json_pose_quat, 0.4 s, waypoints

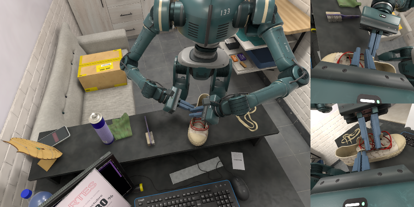R 424 -36 72, 6 90 -42, 98 -13 -14, 2. L 460 -27 90, -20 -74 -65, -98 12 16, 14. Base. Camera 951 -30 785, -59 -19 -79, -20 98 -9
{"right": {"position": [0.424, -0.036, 0.072], "rotation": [0.397, -0.660, -0.525, -0.362], "gripper": 0.002}, "left": {"position": [0.460, -0.027, 0.090], "rotation": [0.357, 0.624, -0.659, 0.220], "gripper": 0.014}, "base": [0.000, 0.000, 0.000]}

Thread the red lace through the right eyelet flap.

{"right": {"position": [0.421, -0.051, 0.067], "gripper": 0.000}, "left": {"position": [0.460, -0.026, 0.088], "rotation": [0.357, 0.625, -0.659, 0.219]}}
